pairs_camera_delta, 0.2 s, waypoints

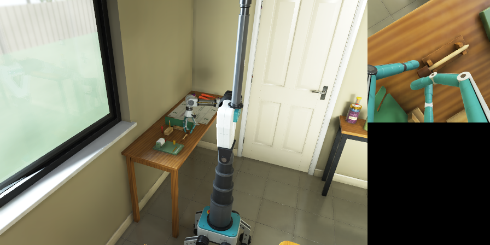R 31 84 2260, -7 94 33, -99 -3 -12, 41, tips 0 -27 199, -23 -13 173, -23 13 199. Base. Camera 2009, 0 -87 -48

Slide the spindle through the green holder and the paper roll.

position x=+0 y=+12 z=+7 rotation rx=+0.1 ry=+0.0 rz=+0.1 grip=+1 thumb thumb_x=+0 thumb_y=+0 thumb_z=+0 index index_x=-1 index_y=-1 index_z=-4 middle middle_x=+0 middle_y=+0 middle_z=+0 | base forward=+0 left=+0 turn_left=+0.0
